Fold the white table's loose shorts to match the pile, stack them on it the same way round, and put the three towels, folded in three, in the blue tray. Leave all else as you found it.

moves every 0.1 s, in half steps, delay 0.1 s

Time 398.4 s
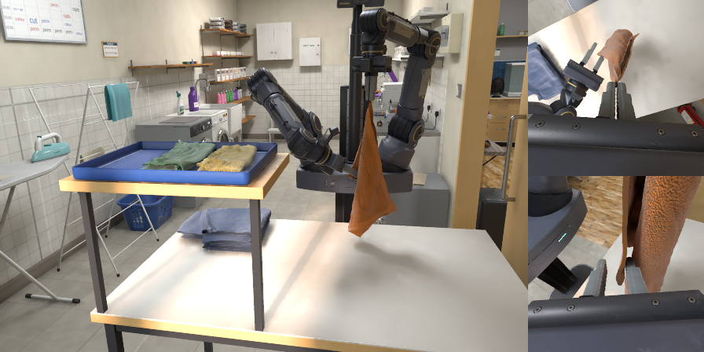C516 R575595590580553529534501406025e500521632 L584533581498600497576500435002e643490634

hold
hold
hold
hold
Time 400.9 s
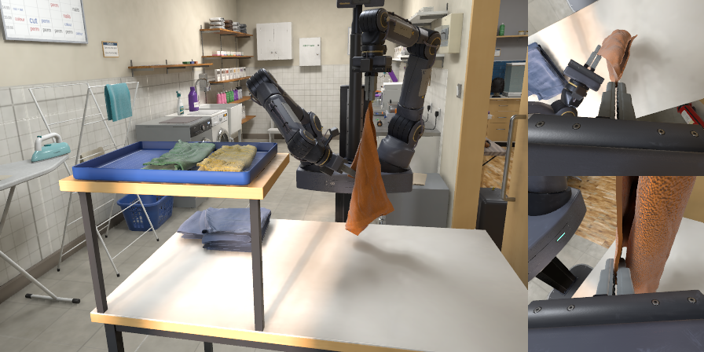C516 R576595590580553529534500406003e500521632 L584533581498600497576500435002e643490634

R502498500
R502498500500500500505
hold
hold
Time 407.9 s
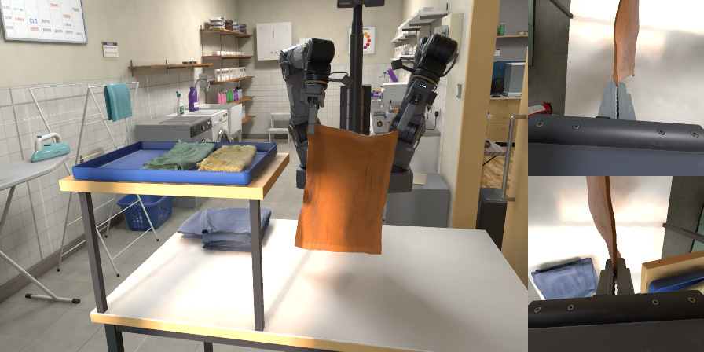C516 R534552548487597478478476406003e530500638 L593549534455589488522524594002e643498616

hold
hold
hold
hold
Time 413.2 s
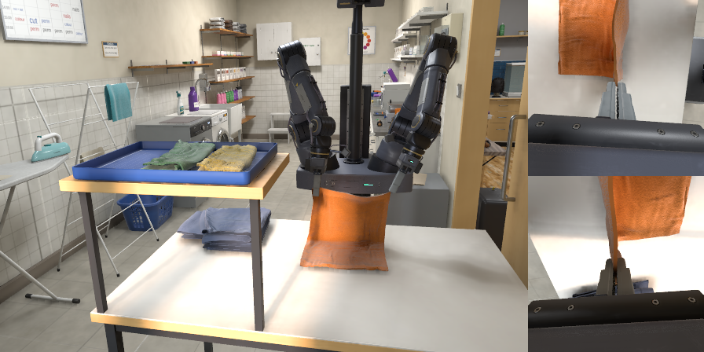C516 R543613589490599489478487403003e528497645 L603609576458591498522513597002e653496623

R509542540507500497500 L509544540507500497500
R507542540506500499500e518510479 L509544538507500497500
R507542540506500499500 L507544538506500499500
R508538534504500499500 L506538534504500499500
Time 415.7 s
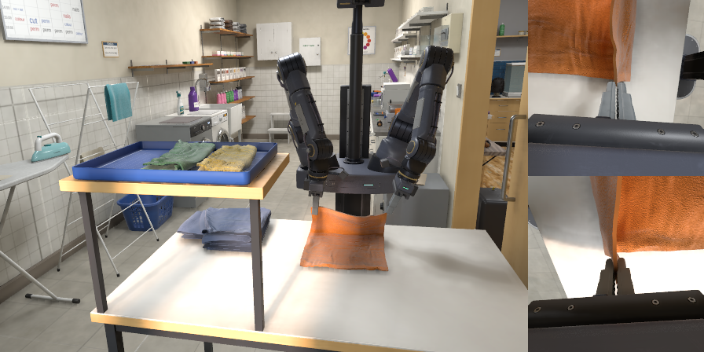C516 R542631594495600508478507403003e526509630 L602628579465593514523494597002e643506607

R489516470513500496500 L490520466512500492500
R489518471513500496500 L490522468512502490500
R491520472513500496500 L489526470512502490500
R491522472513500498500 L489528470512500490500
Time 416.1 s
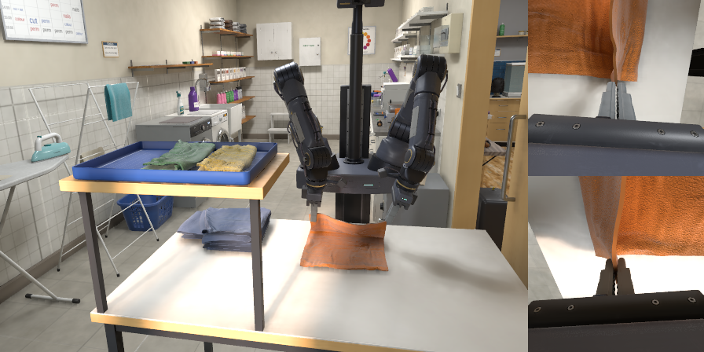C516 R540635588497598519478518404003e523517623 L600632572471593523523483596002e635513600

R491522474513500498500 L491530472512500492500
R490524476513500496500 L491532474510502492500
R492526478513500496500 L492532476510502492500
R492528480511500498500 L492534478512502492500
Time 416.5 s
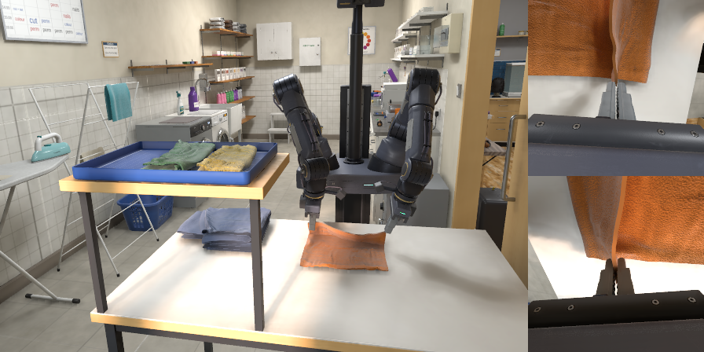C516 R538640581499596528478527406003e522527616 L597639565477592531522473594002e628523593

R494530480511500498500 L494538480512500492500e466562475
R495532483509500498500 L495538485510502492500e470560478
R496528489507500497500 L496530491505502495500e481544484
R499518496504500499500 L499522496503500496500
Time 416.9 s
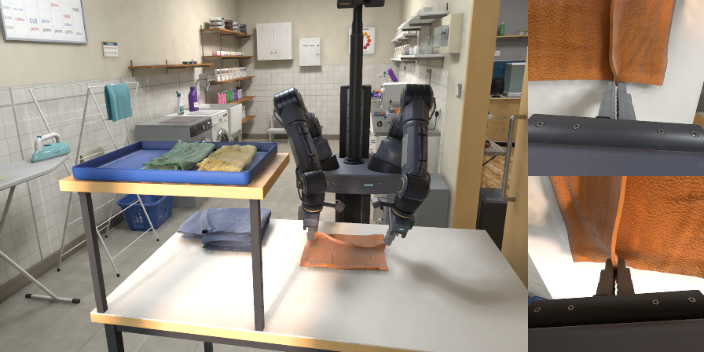C516 R537647577501593536479535409003e522537611 L596647560483590539521464591002e622535588

R500508500 L500512500
R500502500
hold
hold
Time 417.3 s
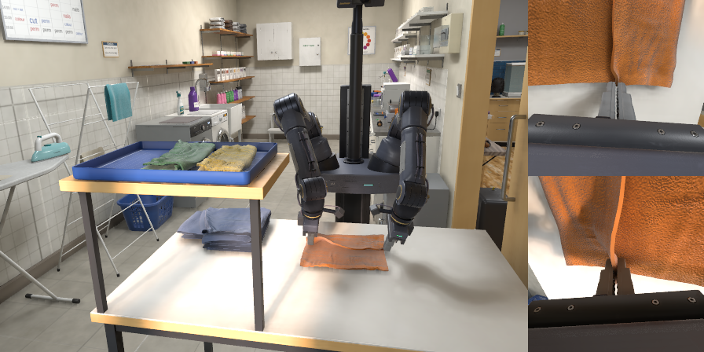C516 R536650576501593538479537410003e522541609 L596650560485590540521463591002e621539587

R500498500500500500510 L500498500500500500511
R500496498500500500519 L499498496500500500520
R499496496 L499496496
R499496496 L499496496
R498496498 L500496498
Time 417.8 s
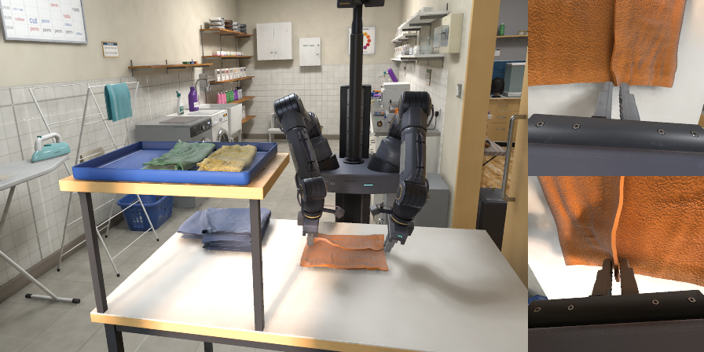C516 R536649575501593538479537409017e522541609 L595650559485590541521463590016e621539587

R499494496 L500496498
R498488489494500501500 L498490491494502499500
R496482479486502499503 L493484484487504495500
R494476468480502500500 L490478480481504492500
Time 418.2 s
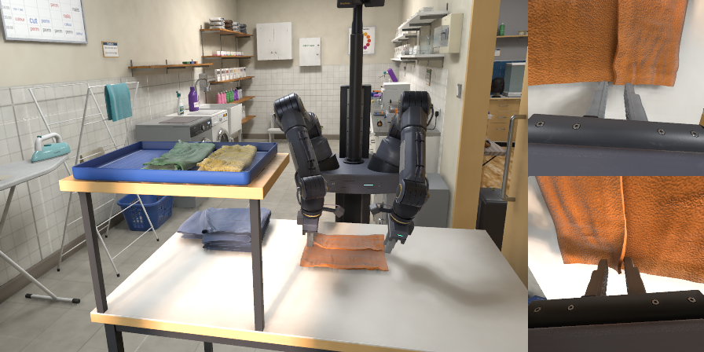C516 R536648573501594535479534408025e522541609 L595648557486591538521465591022e621539587

R489476459478502500500 L487478473478504490503
R489482453482500501500 L484482464479504490500
R487492449486500501500 L483488458481504490504
R489498449488500500500 L484496456483502491500
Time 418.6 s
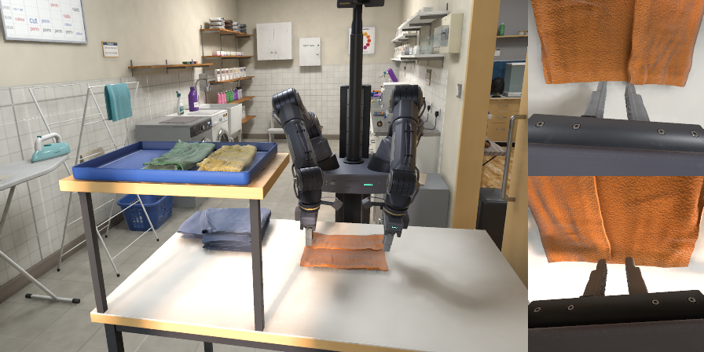C516 R534644563502598522478521405025e521537611 L592644550494597525522477595026e615534590

R489500449488502500503 L480498455485502493500
R489502451488502500500 L482500456485502491500
R491504451488500500500 L482502456485502491500
R491508451487500502500 L482510458487502495500
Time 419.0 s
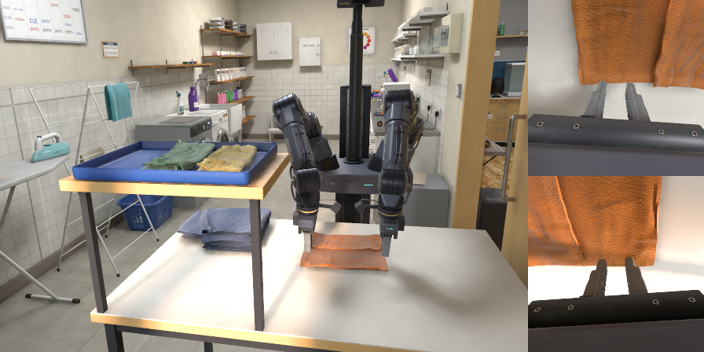C516 R531644552502599513477513404025e522541609 L588644540500599514522486596026e610538591

R490514453489500502500 L485514459488500500500
R493516462491500502500 L488516465490500500500
R495514471494500501500 L491514474492500500500
R497508485496500501500 L496508487
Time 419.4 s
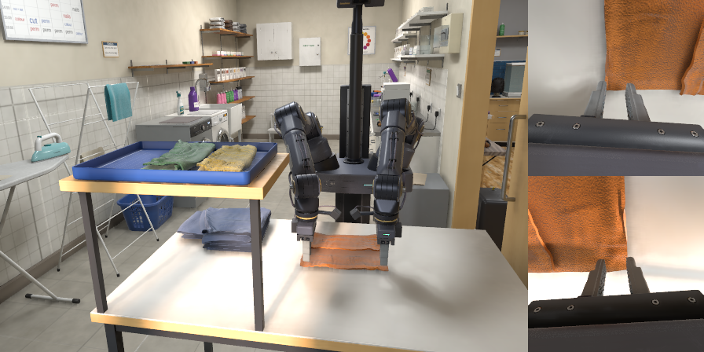C516 R530648543501600507477507403028e523548607 L585648532502600507523493597026e607545590

L499502496498500502500
L500498502
hold
R502498502
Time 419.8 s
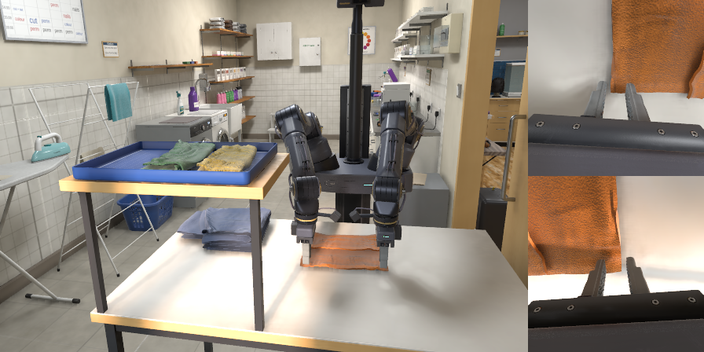C516 R529648541501600505477505403028e523550606 L584648530501600505523495597026e607547589

R502504502 L501506504
R501512504 L501512506
R501516506 L499516506
R501516506 L499516506
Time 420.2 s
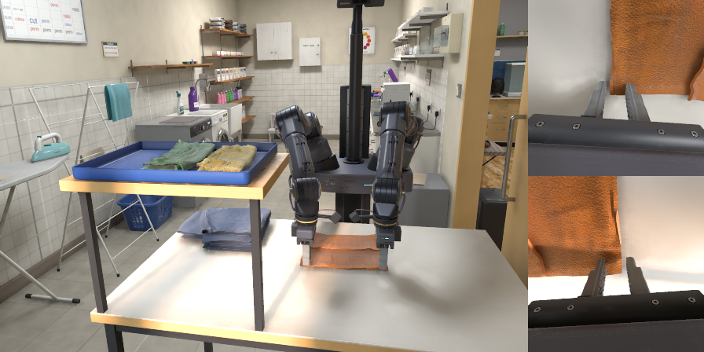C516 R529650542501600505477505403028e523551606 L584650531501600505523495597026e607547589

R501516504 L499516506
R501514504 L499514506
R501508504 L499508504
hold
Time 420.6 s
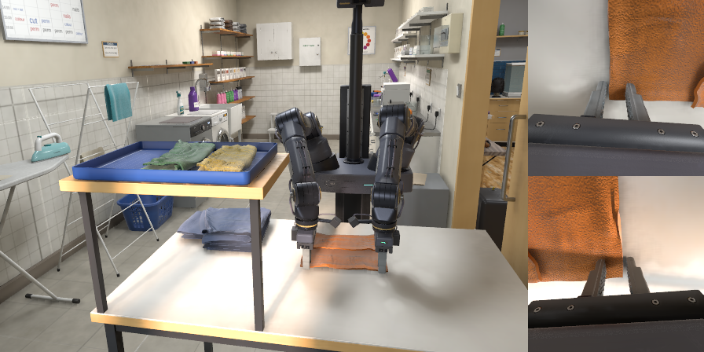C516 R529653542501600505477505403028e523553606 L584654531501600505523495597026e606549589

hold
R501502504500500500495 L502502502500500500495
hold
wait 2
R500502502500500500495 L500502502500500500496
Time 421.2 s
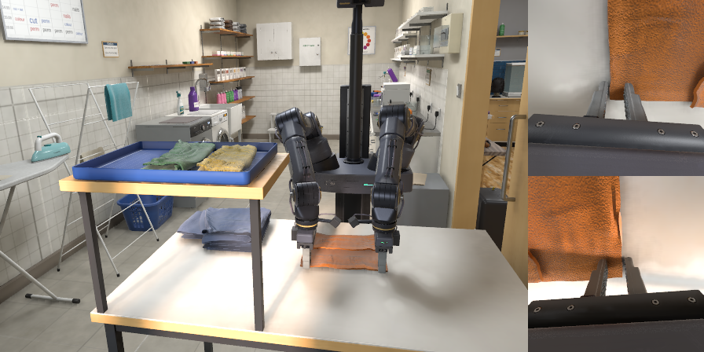C516 R529653542501600505477505403023e523552606 L584654532501600505523495597022e606549589

hold
hold
hold
R500502502500500500495 L502502502500500500495
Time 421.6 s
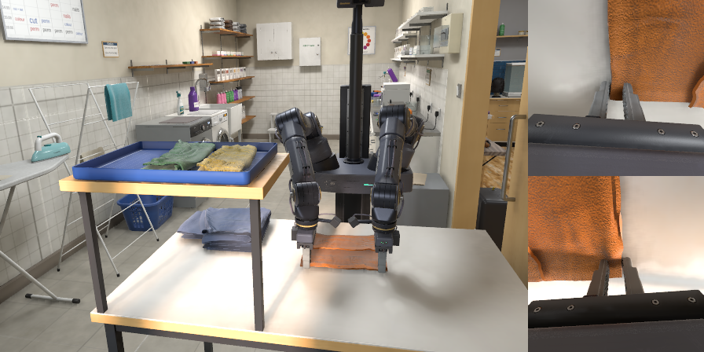C516 R529653542501600505477506403019e523553606 L584654531501600505523495597018e606550589

hold
R502504502500500500495 L502502502500500500495
hold
R502504502498500500497 L502504502500500500497
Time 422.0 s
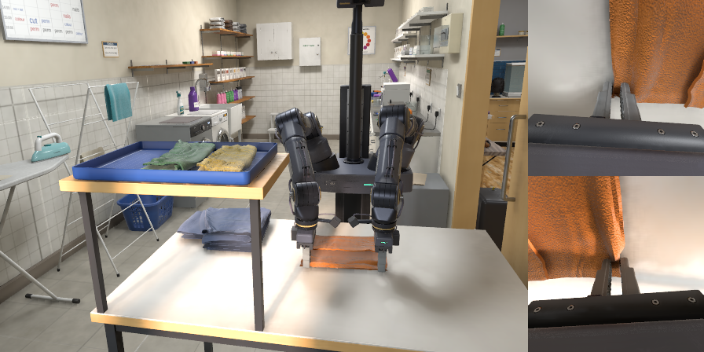C516 R529653542501600506477506403012e523553606 L584653531501600505523495597011e606550589

hold
R501504504500500500497 L504504503500500500497
hold
hold
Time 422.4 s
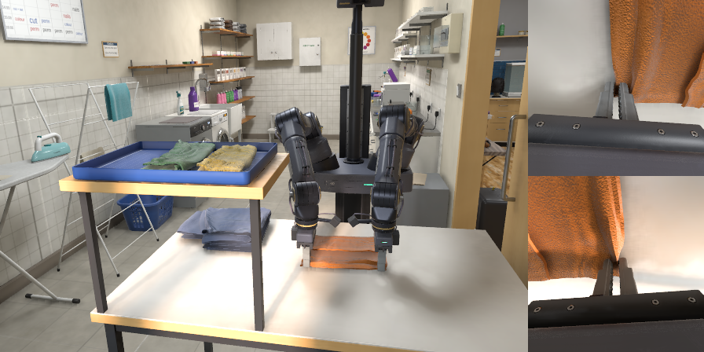C516 R529653542501600505477505403007e523552606 L583653531501600505522495597007e606550589

R500504502500500500497
hold
L504506503500500500497
L504506503500500500505
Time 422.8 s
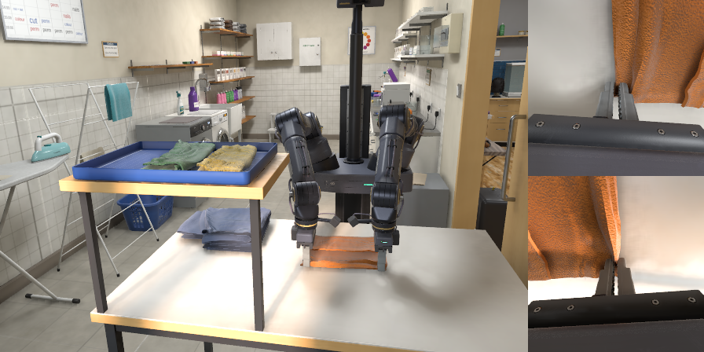C516 R529653542501600505477505403005e523553606 L583653532501600505522495597004e606550589

L504508501500500500505
R502506502500500500505
hold
hold
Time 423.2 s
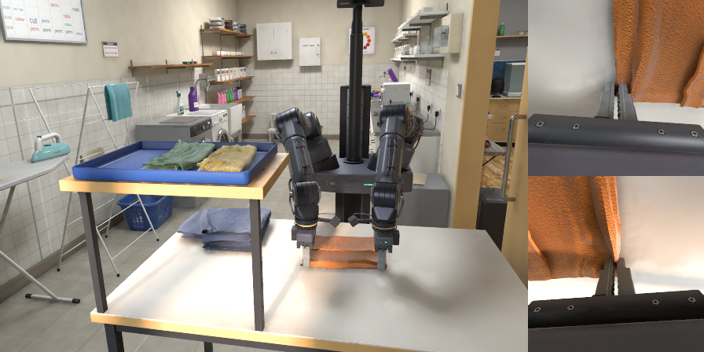C516 R529653542501600505477505403005e523553606 L583653532501600506522494597004e606550589

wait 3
Le485510505
Le475510512
Le473512513
Le473514513
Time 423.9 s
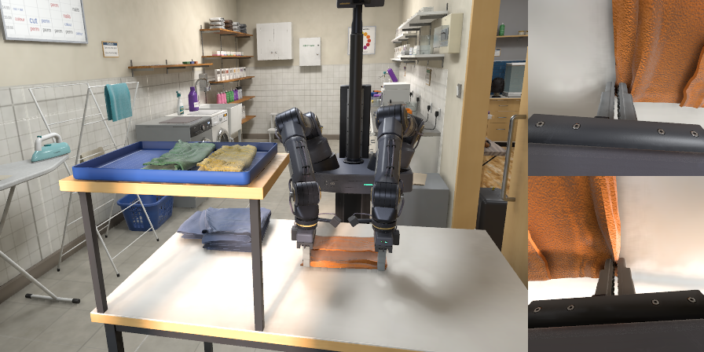C516 R529653542501600505477505403005e523553606 L583653532501600506522494597004e604550590

R502504502 L506506503e473512515
R501498504498500502500 L506500503498502500500e482504509
R501490506496500501500 L505492505496500499500e495488507
R502478509494500501500 L507480507494500499500
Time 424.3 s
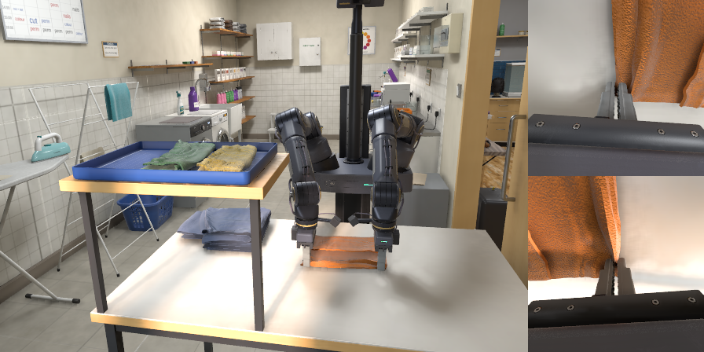C516 R529653542501600505477505403004e523552606 L583653532500600505523495597004e599551593

R502466511493500503500 L506468511492500500500
R504456513491500502500 L506458513489500502500
R503456517489500502500 L505454517489500502500
R504458521489500504500 L506456520489500502500
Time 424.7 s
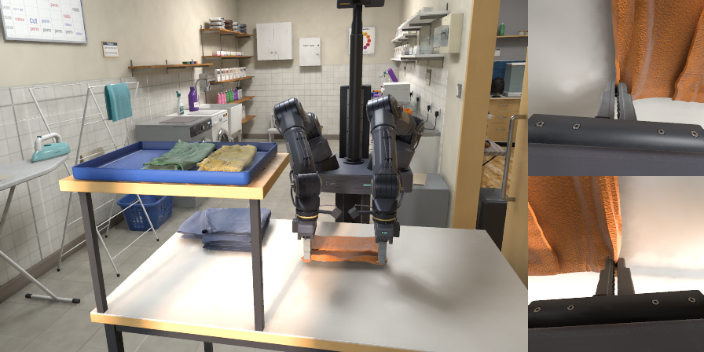C516 R530646544500600500477500403004e522543609 L584647533500600499522501597004e598541596

R506460523489500504500 L508460522489500502500
R507460526489500502500 L509462526489500502500
R507464530489500502500 L509464530489502502500
R508468534491500502500 L508470532490500500500
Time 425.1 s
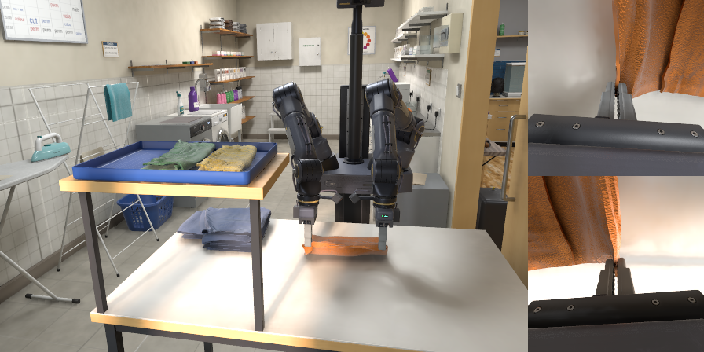C516 R531638548498600491477491403004e522530614 L585638538498600492522509597004e599529602

R509472536491500504500 L510472534490500500500e496460534
R509476540489500504500 L511476539491500502500e500460535
R509480540489500502500 L513480541491500502500
R511484541491500502500 L513484541491500502500
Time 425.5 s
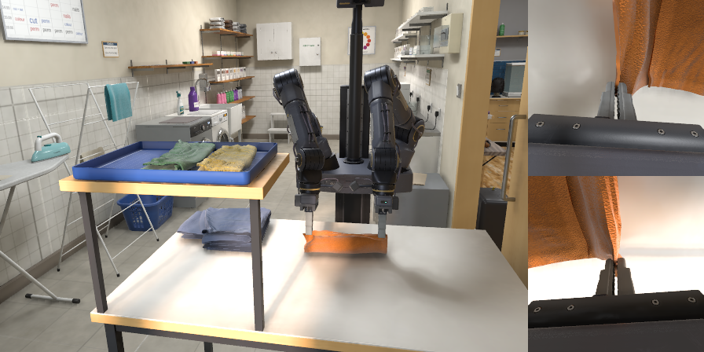C516 R533632556496599484478483404004e523519621 L587632545496599484523516596004e599519610

R510488543491500502500 L513488541489500502500
R512492545491500502500 L512492543489500502500
R510496545491500502500 L510496545492500500500
R510502545491500502500 L512502545492500500500
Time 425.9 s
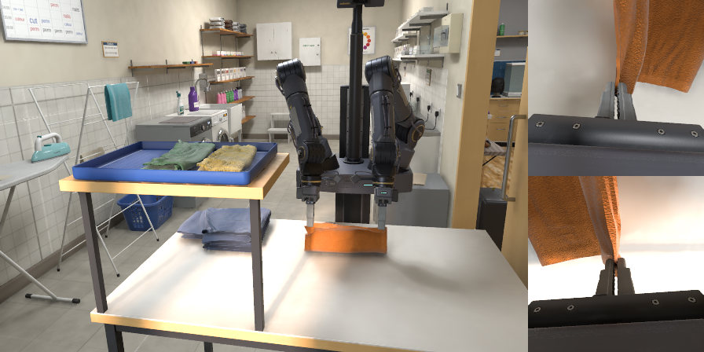C516 R535630565495597477478477405004e526512626 L589630554494597477522523595004e601512616

R510506545491500502500 L512506543491500502500
R512510545491500504500 L512510543489500502500
R512514543491500504500 L512512543489500502500
R511520541491500502500 L513518541491500502500
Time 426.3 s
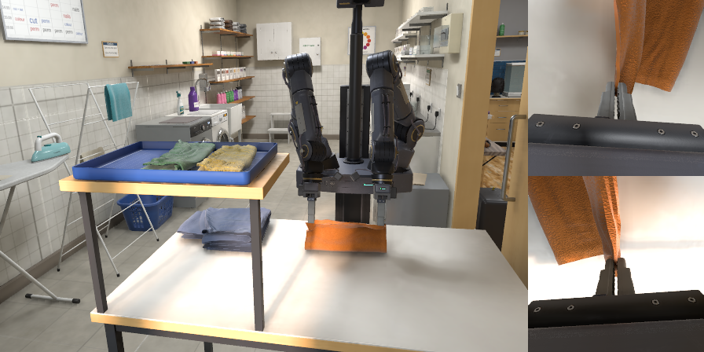C516 R537631574493595471478470407004e534507629 L591631563493596471522530593004e603508620

R509524536491500502500 L509522536491500502500
R508528532491500502500 L509528530492500500500
R507532530491500502500 L509532528492500500500
R505534527491500502500 L507536526491500502500
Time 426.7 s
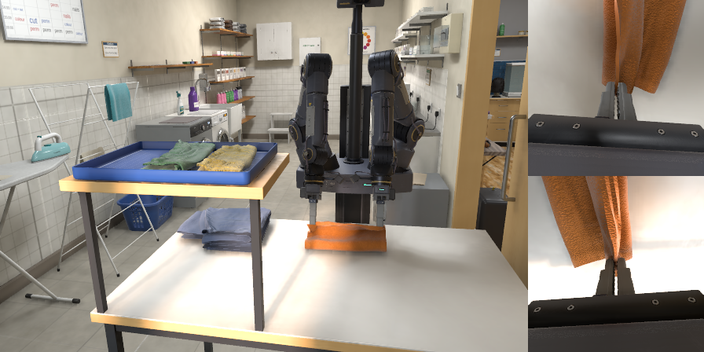C516 R539636581492593465479464409004e552508628 L593636570492593465522536591004e604508619

R506536523493500503500 L506536523493500503500
R505536519493500503500 L506538520494500501500
R501532516 L505534515e498530467
R500522512498500502500 L502524511498500502500e503524474
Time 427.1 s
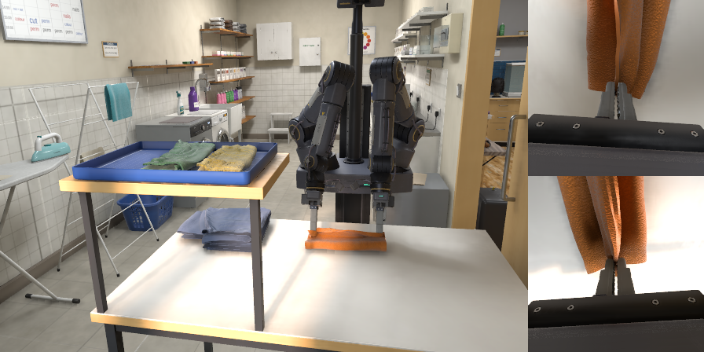C516 R540644586491591460480459411004e569517624 L594644575491591460521541589004e604513612

R500516508 L503516507498498502500e501516482
R501508504 L503508505
hold
hold
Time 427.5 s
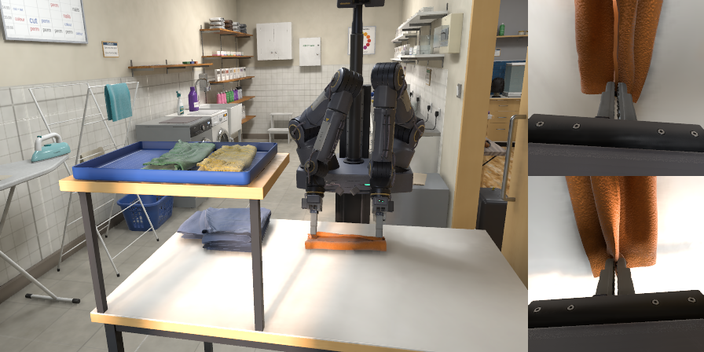C516 R540648588490591459480458411004e574522622 L594648576490591459520542588004e604517608

L500498500
R498492498 L499490496502500498500
R498480491504500499500 L500480492504500499500
R497468485509500498500 L497468485507500497500
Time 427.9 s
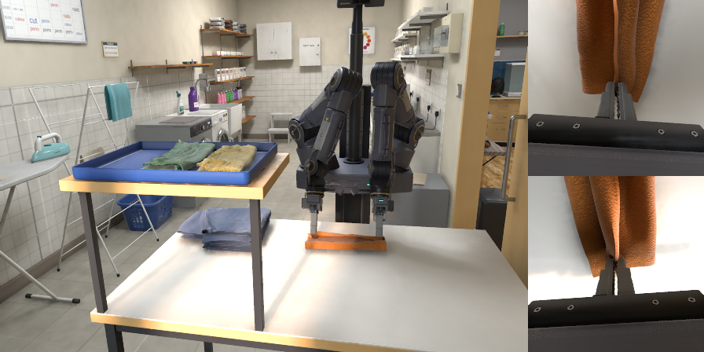C516 R540647587491591460480459411004e573522622 L594647576491591460520541589004e604516609

R494460478511500498500 L494460477509500496500
R491460472511500498500 L491458472511500496500
R492464468511500498500 L492462468511500498500
R489468461511500498500 L491468462513500498500
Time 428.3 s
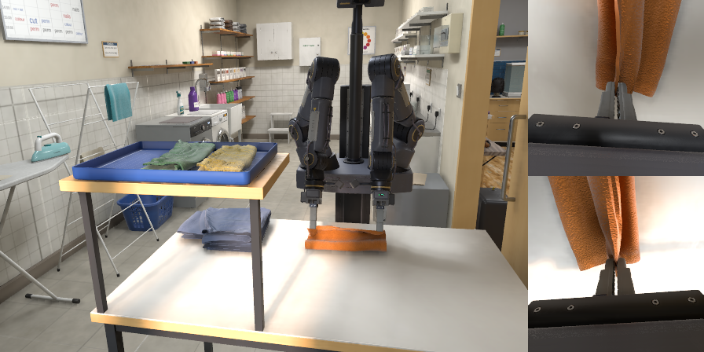C516 R539639582492594467479466408004e555511625 L593639571492594467521534592004e603510616

R488472457511500496500 L491474460513500496500
R488480455513500496500 L490482457513500496500
R489484453513500496500 L490484455513500496500
R490492455513500496505 L492492454513500496500
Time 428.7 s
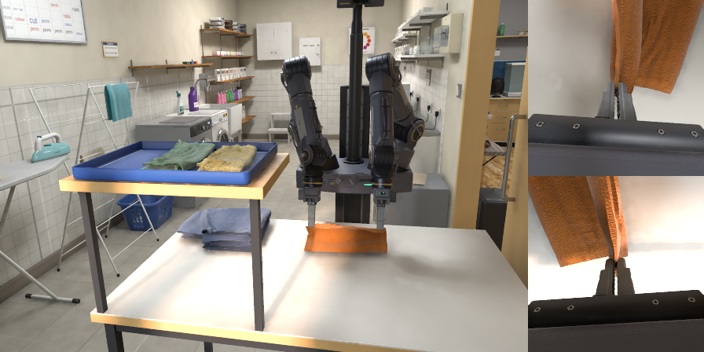C516 R536634572494597475479475406004e531510627 L591634561494597476522525594004e602510617

R490498455515500497500 L490498453513500496500e482534476
R490508455515500497500 L490508455515500497500e481544470
R488514457515500497500 L490514457515500495500e485550463
R489520459517502497500 L492520458515500495500e490554457
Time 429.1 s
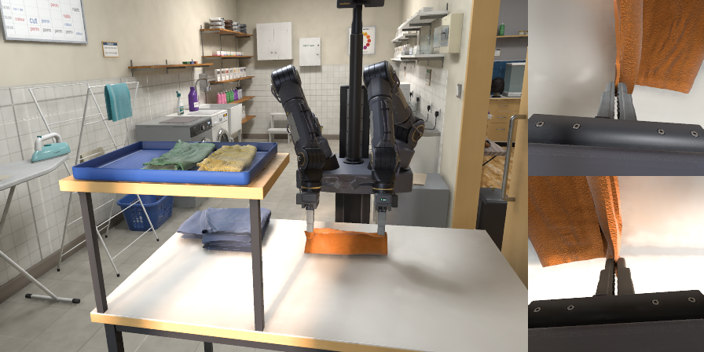C516 R534635562497599486478486404004e521518623 L588635551497599486522514596004e599517612

R491524460517502497500 L491524460517500497500e494558456
R491528464517500497500 L493528462517500497500
R492528466517500495500 L492530466517500495500
R493526474513500496500 L495524475513500496500
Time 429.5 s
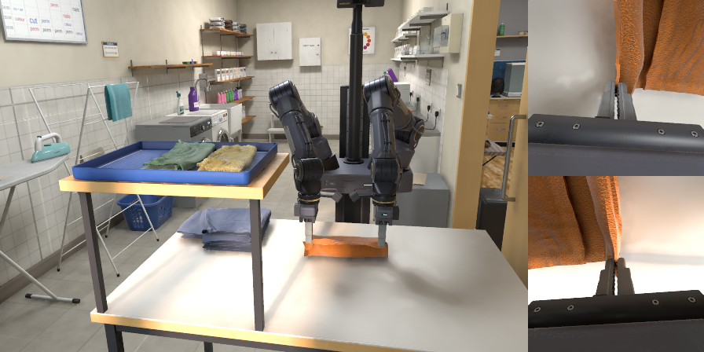C516 R532640553499600499477499403004e519531615 L586640542500600499523501597004e597529603

R497520483509500498500 L497518483509500498500
R499508494504500499500 L499508494504500499500
L502502500
hold
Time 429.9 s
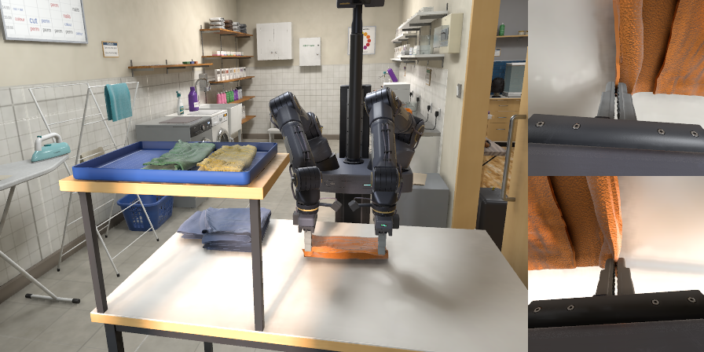C516 R531644550501600505477505403004e519540611 L585644539501600505523495597004e598538598

hold
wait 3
L504498501
hold
hold
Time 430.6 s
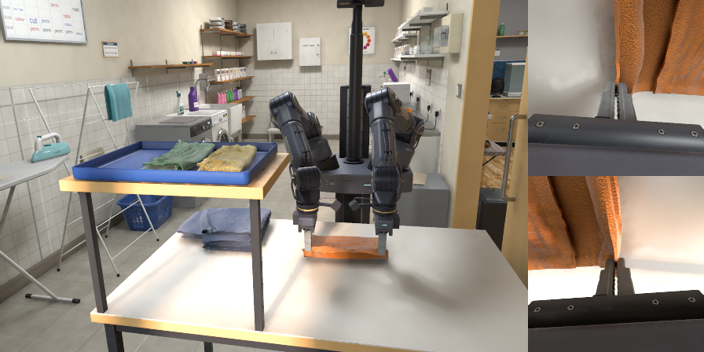C516 R531644550502600505477505403004e519540611 L586644539501600505523495597004e598538598

hold
R501494506495500503500 L503496507496500501500
R502490511489500504500 L504492511491500502500
R503484517483500505500 L505486515485500503500
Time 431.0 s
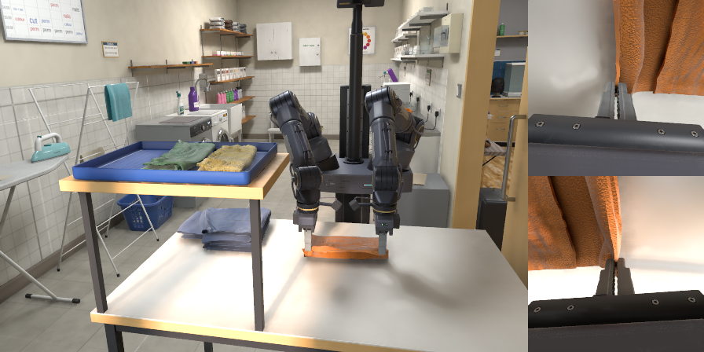C516 R532643550500600502477503403004e519539611 L586643539501600503523497597004e598537598

R506480523478500506500 L506484520479500504500
R507480528477500506500 L508482524477500504500
R508480532477500506500 L507484526477500506500
R508484532480500506500 L507486528479500504500
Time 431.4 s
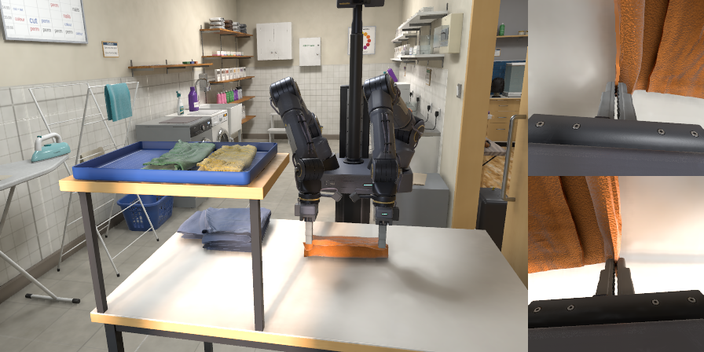C516 R533640555497599487477486404004e520528616 L587640544497599488523512597004e598527604

R508486534480500506500 L511488530481500505500
R507490536481500505500 L510490534481500505500
R509494538481500505500 L510494534481500505500
R511500539483500505500 L510498534483500503500
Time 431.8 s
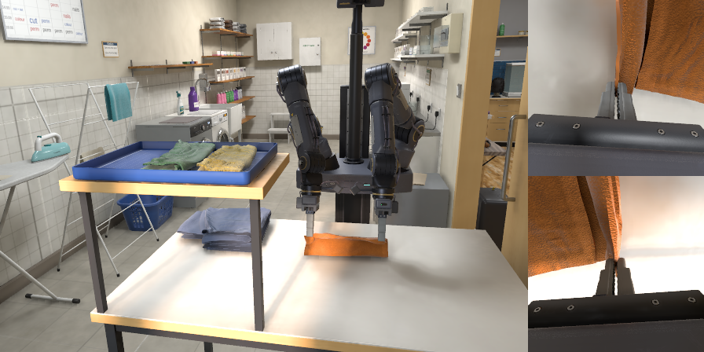C516 R534637562494596473478472407004e526517621 L588638550494596474522527594004e599518610

R511502539485500505500 L510502534483500503500
R509508538487500504500 L510506534485500503500
R509512538489500504500 L510508534487500504500
R509516536489500504500 L510514532487500504500
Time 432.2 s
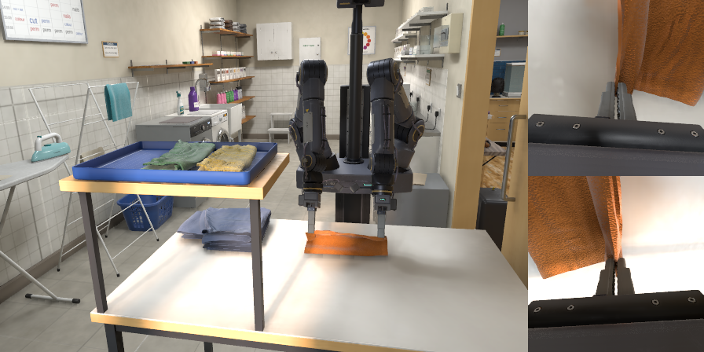C516 R536639570492592462479461410004e544513623 L590639557491593463521538590004e602514613

R508516534489500504500 L509518530487500504500
R506520534491500502500 L509520528489500502500
R505524529493500503500 L507522526491500502500e508516479
R504522523496502501500 L505520519494500501500e506516479
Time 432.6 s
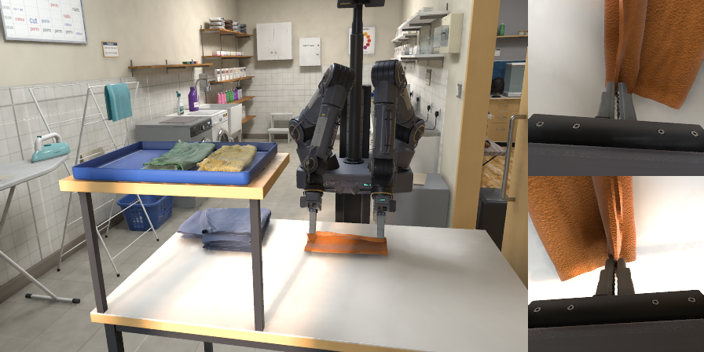C516 R538643577490589456480455413004e567518623 L592643563489589455520546587003e605515610

R503516517496500501500 L503514515496500501500
R500508510498500502500 L502508509
L501502504498500500500
hold
